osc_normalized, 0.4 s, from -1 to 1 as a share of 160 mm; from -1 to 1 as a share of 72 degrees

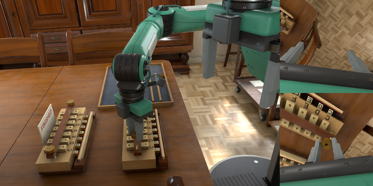R 626 153 125, 0 0 -100, -51 86 0, 27. L 483 400 388, 0 0 -100, -33 94 0, 110. Base. Camera 685 733 576, -12 -87 -48, -98 17 -6

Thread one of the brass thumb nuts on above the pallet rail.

[-0.006, 0.077, -0.037, 0.002, -0.002, 0.060, 1.00, 0.000, 0.000, 0.000, 0.000, 0.000, 0.000, -1.00, 0.000, 0.000, 0.000]
